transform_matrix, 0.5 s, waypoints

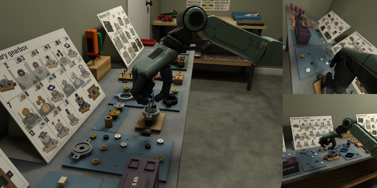R 587 -1 97, 6 2 -100, 97 24 6, 9, tips 22 36 129, 24 77 131, 7 52 90, -13 48 80. Camera 753 659 437, -19 -89 -42, -98 21 0
matrix: -0.242 0.969 0.057 0.587 0.970 0.242 0.017 -0.001 0.003 0.060 -0.998 0.097; gripper: 0.009; thumb: 0.022 0.036 0.129; index: 0.024 0.077 0.131; middle: 0.007 0.052 0.090; ring: -0.013 0.048 0.080

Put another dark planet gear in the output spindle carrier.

matrix: 0.051 0.997 0.061 0.613 0.999 -0.051 -0.003 0.072 0.000 0.061 -0.998 0.044; index: 0.024 0.077 0.130; ring: -0.013 0.048 0.079
